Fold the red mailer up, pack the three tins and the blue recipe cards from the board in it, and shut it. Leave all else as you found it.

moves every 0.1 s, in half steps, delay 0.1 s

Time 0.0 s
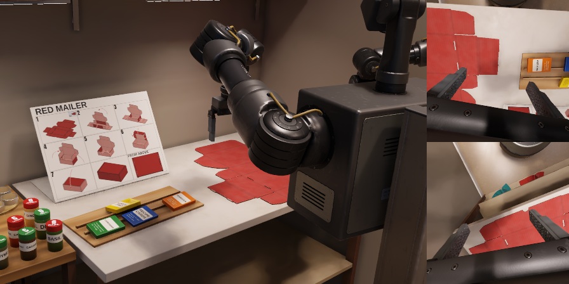C520 R622644652500600500413500451110e679555642 L519630635500600500413500451110e505550576

hold
R500496500 L500496500
R500488500e500490500 L500488500e500490500
R500478500e500478500 L500478500e500478500
R499466498e500466500 L499466498e500466500
R499458498e500460500 L500458497e500460500
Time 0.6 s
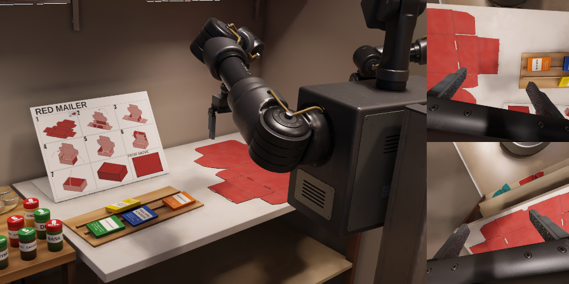C520 R622640652500600500413500451110e679551642 L519627635500600500413500451110e505546576

R499448498e502452499 L500448500e502452499
R500446500e502450499 L500446500e502450499
R502452499e502454499 L500452500e500454500
R500454500e500454500 L500454500e500454500
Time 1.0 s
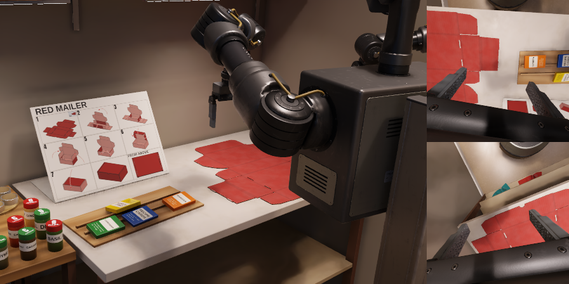C520 R622630652500600500413500451110e679541642 L520617635500600500413500451110e505536576

R500454500e500454500 L499456498e500454500
R500454500e500454500 L499454498e500454500
R502456499e500456500 L499454498e500456500
R500456500e500456500 L500456500e500456500
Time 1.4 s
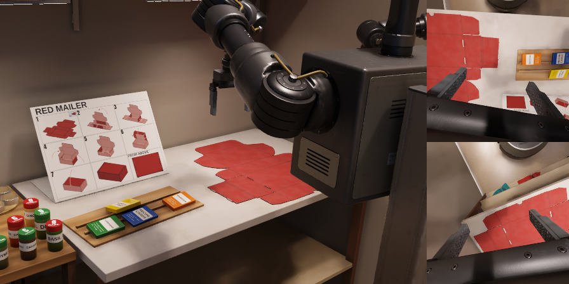C520 R622621652500600500413500451110e679531642 L519607635500600500413500451110e505527575

R500456500e500458500 L500456500e500456500
R499458498e498458501 L500460500e500458500
R499458498e500458500 L500458500e500458500
R500458500e500458500 L500458500e500458500
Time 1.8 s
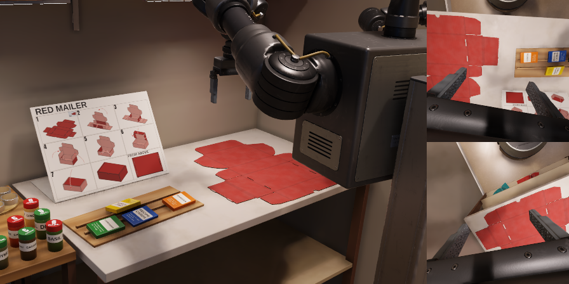C520 R622612652500600500413500451110e679523642 L519599635500600500413500451110e505518576

R500456500e500456500 L500456500e500456500
R500456500e500456500 L500456500e500456500
R500456500e500456500 L502456499e500456500
R500456500e500456500 L500456500e500456500
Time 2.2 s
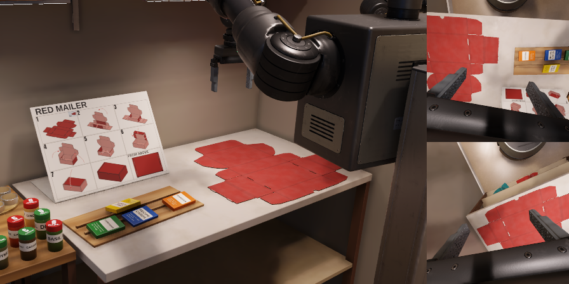C520 R622603652500600500413500451110e679513642 L519590635500600500413500451110e505509576

R499456498e500456500 L499456498e500458500
R499460498e500458500 L499458498e500460500
R500464500e500462500 L500462500e497462500
R500472500e500466503 L500472500e497466502
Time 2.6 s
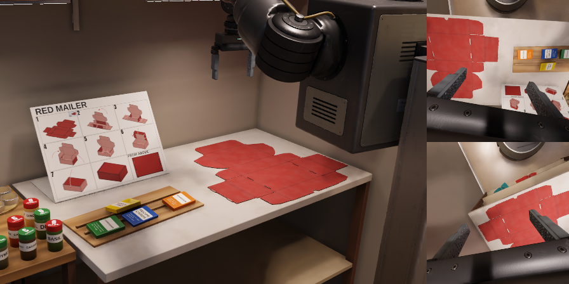C520 R622593652500600500413500451110e679505642 L520580635500600500413500451110e505500576

R500482500e500478503 L500484500e497478502
hold
hold
L500498500
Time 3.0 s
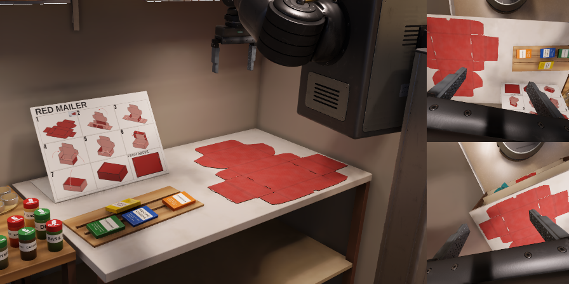C520 R622591652500600500413500451110e678502642 L519578635500600500413500451110e505498576

hold
hold
hold
L502500499500502500500
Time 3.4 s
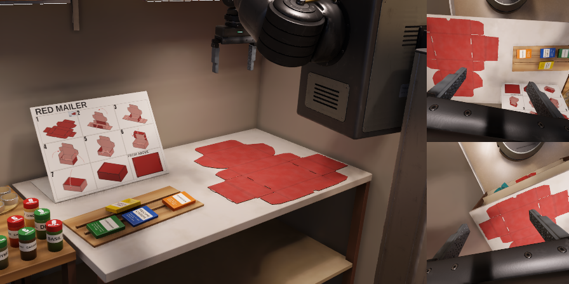C520 R622591652500600500413500451110e678502642 L520578635500600500413500451110e505498576

L508508501502506499500
L518520504504514495500
L531534507505522491500e486530505
L546544510509532488500e483546508
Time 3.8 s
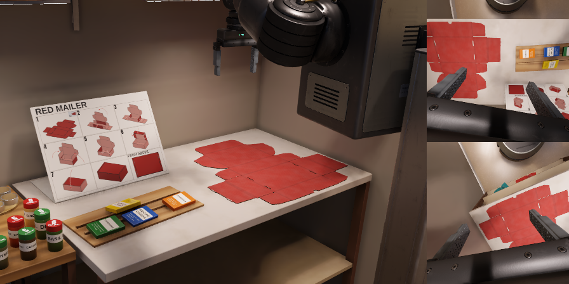C520 R622591652500600500413500451110e678502642 L523582636503600502409504459110e503500576

L560552512512540486500e479554506
L574556514517546482500e475560504
L588554516524548479500e471572502
L599548517532550476500e469584499
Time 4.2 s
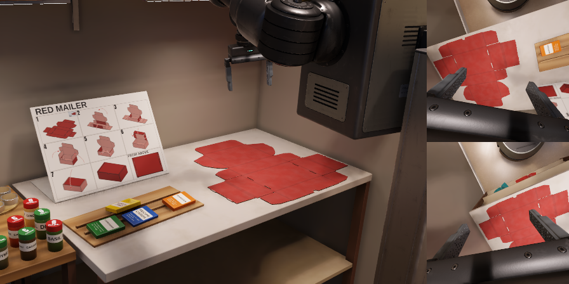C520 R622591652500600500413500451110e679502642 L538593639517598510402518491110e499513578

L604538520538550473500e468594494
L605524525545546473500e469604489
L603506529553538474500e467614480
L590486534559528475500e468620472
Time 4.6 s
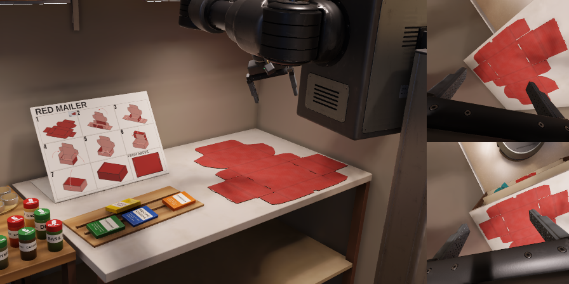C520 R622591652500600500413500451110e679502642 L562598645543584533412532534110e493534576

L568470539563516477500e472624464
L537460542564500481500e477630454
L503456543560482486500e485628448
L469462539551466491500e495630441
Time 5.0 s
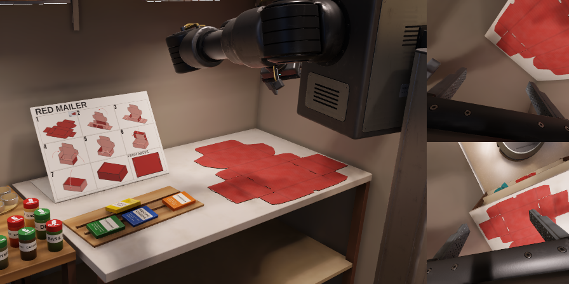C520 R622591652500600500413500451110e679502642 L568590653549558565414525544110e489559568

L439476529539452495500e505628435
L414498513525442496500e516624429
L397520494509434495500e522614427
L388542473496432495500e528604425
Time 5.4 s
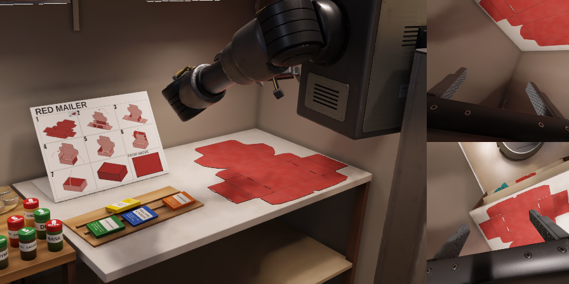C520 R622591652500600500413500451110e679502642 L553590655524547585404522515110e491583554

L388558450486434495500e531594426
L391574428478436494500e532584424
L400582410471438492500e532574427
L413584398465444491500e530560431
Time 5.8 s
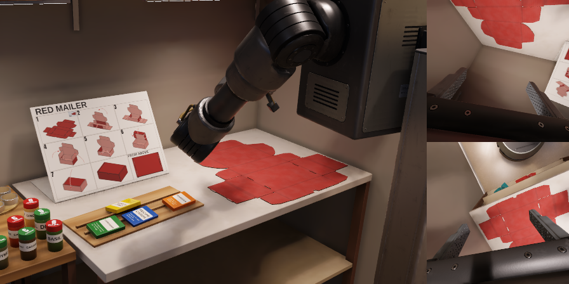C520 R622591652500600500413500451110e679502642 L531604642488559580408525469110e498601539

L427582389463450491500e528550435
L442576388463456491500e523540442
L456570390464462490500e521534448
L467558399467468493500e519526455
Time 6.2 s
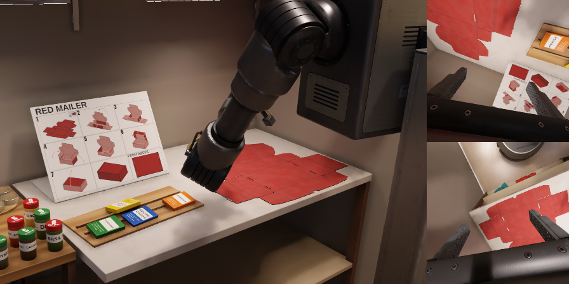C520 R622591652500600500413500451110e679502642 L517621617471580553427517434110e504611526

L477550409469474493500e518520461
L488538426477480493500e516516468
L493528445482486493500e512512476
L496516465488490497500
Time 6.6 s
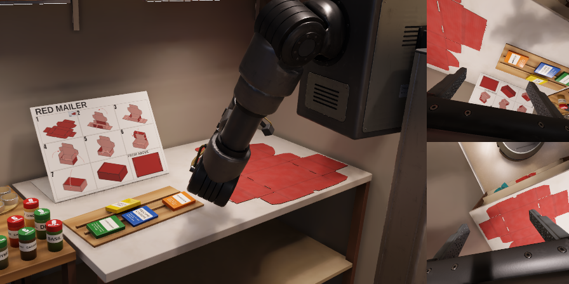C520 R622591652500600500413500451110e678502642 L514629603469588536436509424110e507614518

L498506484
L499502496497498500500
hold
hold
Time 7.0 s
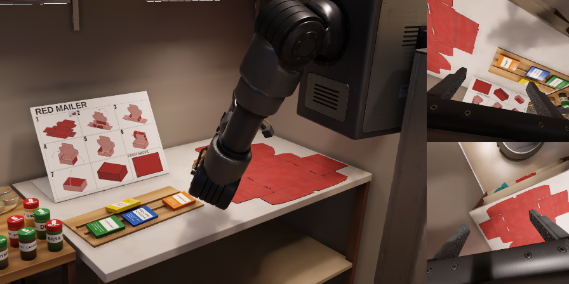C520 R622591652500600500413500451110e679502642 L514629602469589534437508422110e508615518

hold
R499500498
R492502499501496502500
R479506499502488503500
R464512500502480503500e477520513
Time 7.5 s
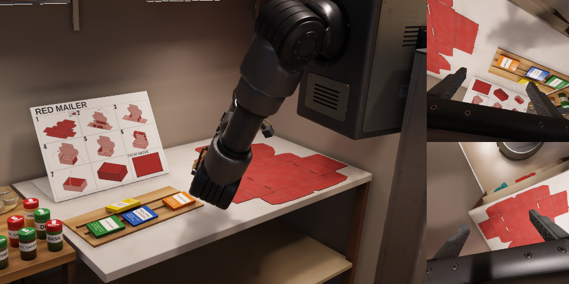C520 R620591652499600501415499448110e677502643 L514629602469589534437508422110e508615518

R450518498504474505500e468532517
R435524495506468508500e462540519
R421526490507462512500e459544519
R408530483507456515500e452554520
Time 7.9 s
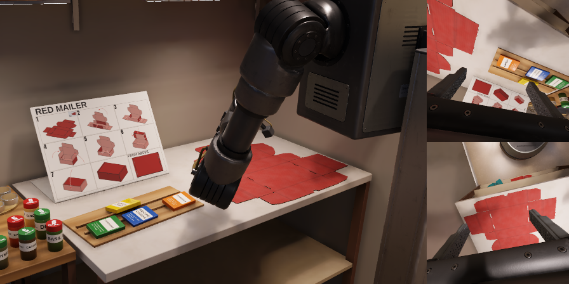C520 R607596651493600503429498430110e670510646 L514629602469589534437508422110e508614518

R396534474506454518500e449566519
R386536464507452519500e446582519
R380536456508450524500e444590513
R378534447508452527500e450600504
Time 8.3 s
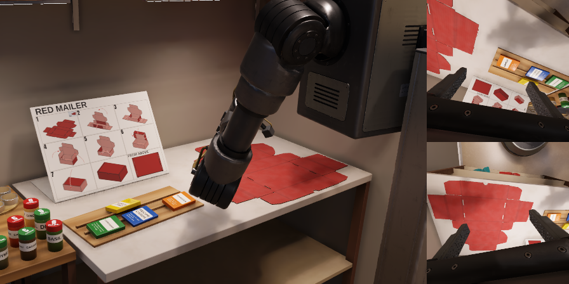C520 R585603644479598503457494410110e658525650 L514629602469589534437508422110e508614518

R378530440508454529500e450608498
R380524436507458532500e451614490
R388520437506464534500e456620479
R398516440506470534500e464622470
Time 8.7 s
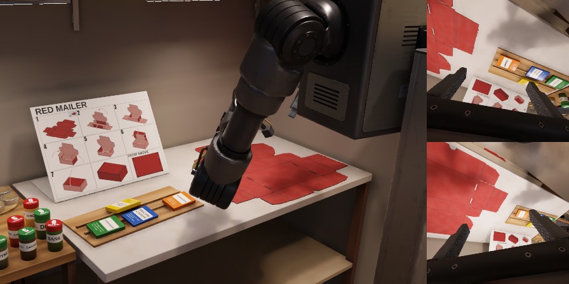C520 R560609632458591498488492401110e647548648 L514629602469589534437508422110e508615518

R407512445507476532500e468618462
R420512453506482531500e475614454
R433510463506488528500e481610449
R448510472506494524500e486602445
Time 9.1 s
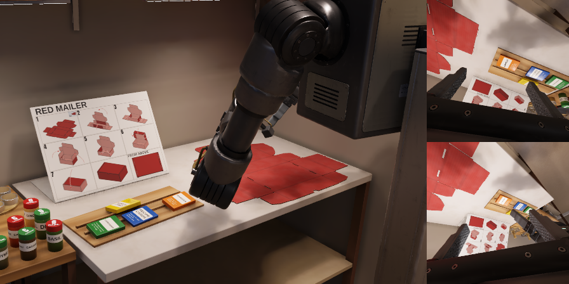C520 R543611622441580495503496400110e641571639 L514629602469589534437508422110e508615518

R460512481506498521500e492592443
R470512488505500516500e494580444
R479514493503502513500e498568448
R488514497502504509500e499554456
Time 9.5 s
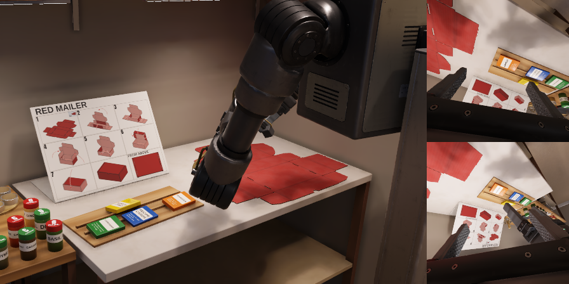C520 R537614619432573496504499400110e639588628 L514629602469589534437508422110e508615518

R493514498502504506500e499542463
R496510498e499530473
R497506500501502502500e501518484
hold
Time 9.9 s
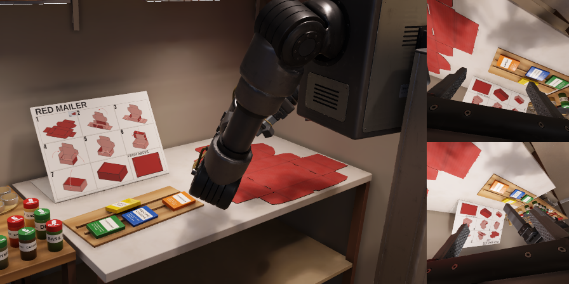C520 R535616619430571499502500400110e639594622 L514629602469589534437508422110e508615518

hold
hold
B500500498
B501500490
B501500477
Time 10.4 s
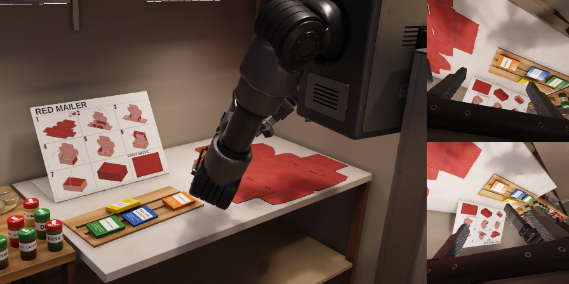C520 R536616620429571500501500400110e640594622 L515629603469589534437508423110e508615519

R503500500 L503500500 B502500464
R504500502 L504500502 B503500452
R504500502 L504498502 B504500442
R504500502 B504500433
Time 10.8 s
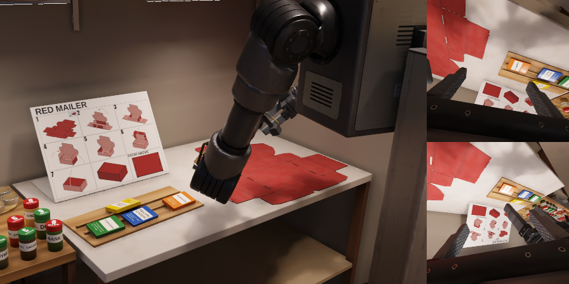C520 R551616629430571509488500401110e654594617 L528629615474589538427508432110e510615532

B504500428
L502500499 B504500424
B505500422
L502500499500502500500 B505500421
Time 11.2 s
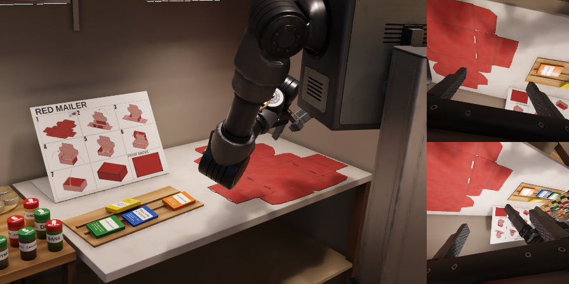C520 R578616638434571524467500406110e676594605 L552629630483589543414508449110e516615553

B505500422
B504500428
B504500435
B503500443
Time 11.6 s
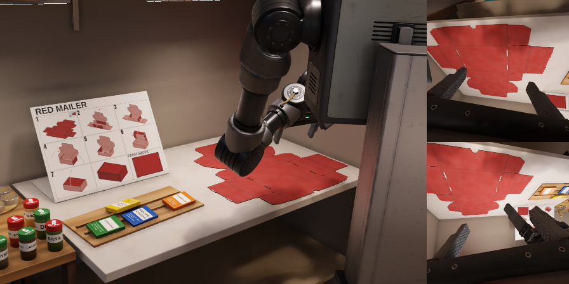C520 R603616642439571536449500414110e694594589 L576629639492589545406508468110e527615572

B503500454
R497500500 B502500465
L496500501 B502500478
R496500501
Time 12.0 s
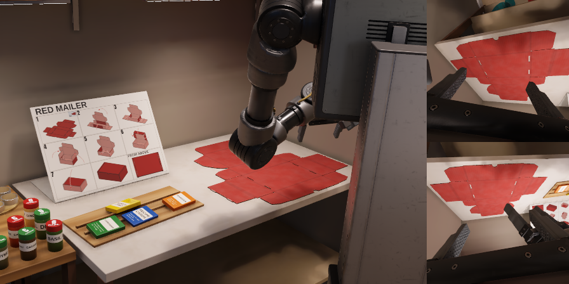C520 R620616642445571544438500421110e702594579 L592629642498589546402507480110e534615580

L496500501500498500500
L497500500 B501500503
B502500505
B504500507
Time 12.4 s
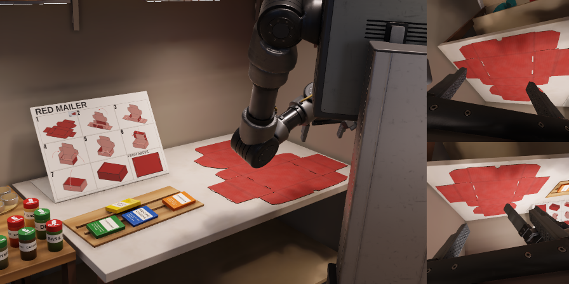C520 R619616642445571544438500421110e701594580 L592629642497589546402507479110e534615581

B505500509
B506500510
B506500511
B507500512
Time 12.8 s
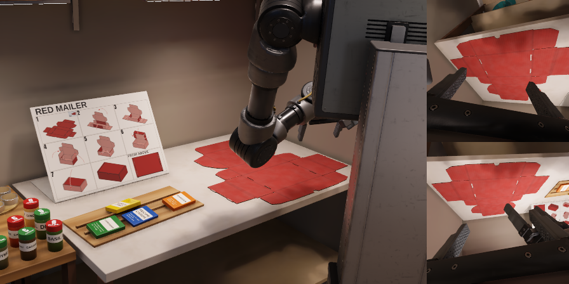C520 R616616645443571542440500420110e700594585 L589629644496589546403507477110e532615581

B508500514
R500500500 B509500515
B509500516
B510500517
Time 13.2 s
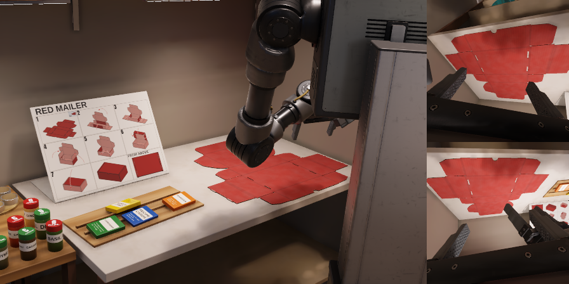C520 R611616649442571540444500417110e697594593 L584629647494589545404507473110e530615582

B510500517
B511500518
B511500518
B511500518
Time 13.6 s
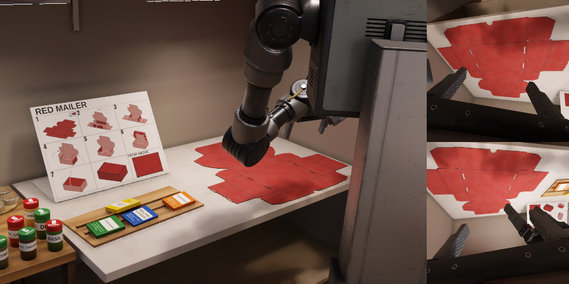C520 R605616653440571537448500415110e694594602 L578629650492589545406507468110e527615582

B510500518
B510500518
B510500517
B510500517
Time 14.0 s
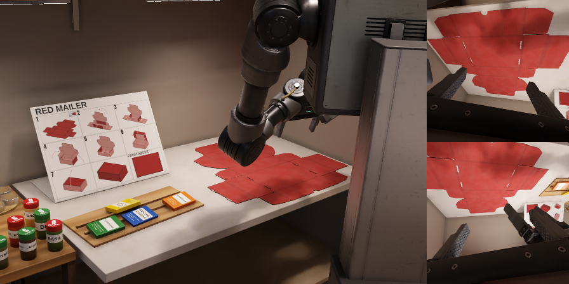C520 R598616658438571534453500412110e690594611 L572629653489589545407507463110e525615583

B509500516
B509500515
B508500513
B507500512
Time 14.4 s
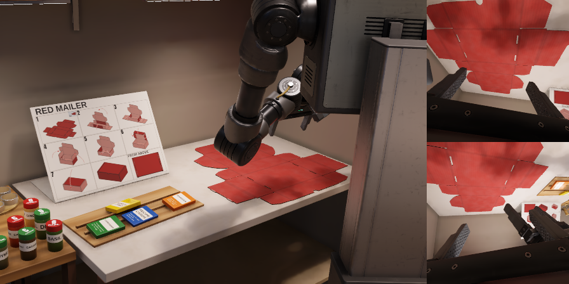C520 R592616661437571531457500410110e686594619 L566629656487589544409507459110e522615583

B506500511
B505500510
B504500508
B503500506
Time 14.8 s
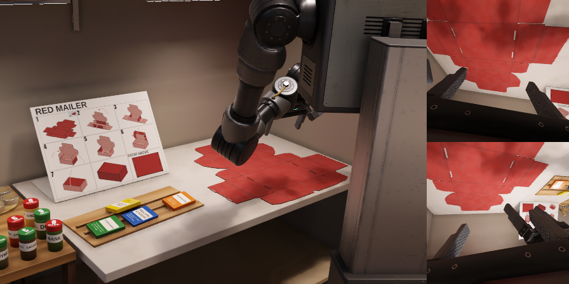C520 R588616663436571529459500409110e683594623 L562629657486589544410507456110e521615583

B503500504
hold
hold
hold
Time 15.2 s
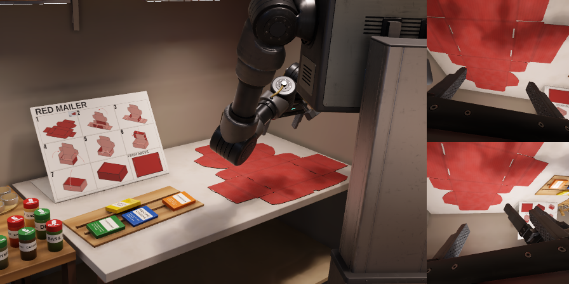C520 R587616664435571528460500408110e682594625 L561629657486589543411507455110e520615583

B501500501
hold
B501500502
B502500503
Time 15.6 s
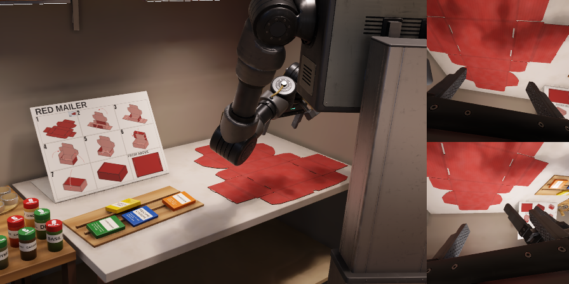C520 R587616664435571528461500408110e682594625 L560629657485589543411507455110e520615583

B502500504
B502500505
B503500505
B504500506
